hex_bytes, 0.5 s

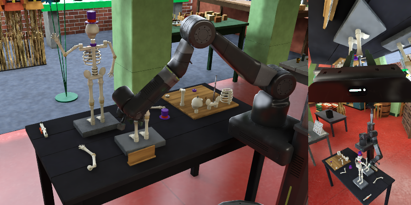R -61 684 1195, 17 80 58, -96 0 28, 34. Base. Camera 814, 1 44 90, 100 -3 0

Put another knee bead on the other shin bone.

8706D058479D789816B04800800800
